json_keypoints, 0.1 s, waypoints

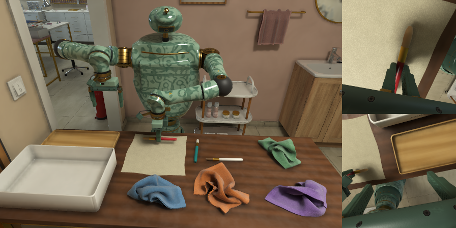R 450 -229 219, -1 1 -100, 0 -100 -1, 110. L 442 -9 36, 0 0 -100, -100 1 0, 13. Base. Camera 1302 100 686, -86 -5 -51, -6 100 0
{"right": {"points": [450.7, -230.1, 339.3, 449.8, -164.4, 219.7, 449.8, -294.4, 219.0]}, "left": {"points": [443.0, -9.2, 155.6, 426.1, -8.9, 35.6, 458.9, -9.1, 35.5]}, "base": [0.0, 0.0, 0.000]}

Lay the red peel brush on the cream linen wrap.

{"right": {"points": [450.4, -229.1, 339.9, 449.9, -164.1, 219.9, 450.0, -294.1, 219.9]}, "left": {"points": [445.2, -9.3, 134.8, 430.1, -8.7, 14.9, 459.4, -8.9, 14.8]}, "base": [0.6, 0.7, 0.000]}
